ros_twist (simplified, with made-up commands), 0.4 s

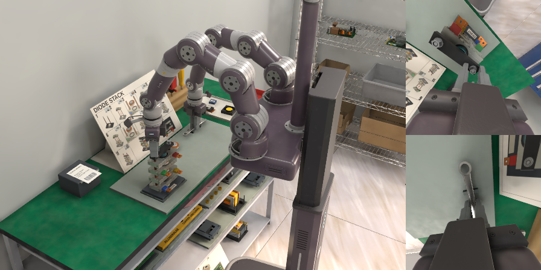R 468 -296 30, 1 0 -100, 98 -19 1, 13. L 420 182 211, 0 0 -100, -37 93 0, 25. Base. Camera -354 1568 1324, 32 -77 -55, -92 -39 0

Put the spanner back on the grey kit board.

right_twist: {linear: {x: 0.000, y: 0.000, z: -0.001}, angular: {x: 0.00, y: 0.00, z: 0.00}}
right_gripper: {position: 0.047}
left_twist: {linear: {x: 0.000, y: 0.001, z: 0.001}, angular: {x: 0.00, y: 0.00, z: 0.77}}
left_gripper: {position: 0.005}
cmd_vel: {linear: {x: 0.000, y: 0.000}, angular: {z: 0.000}}
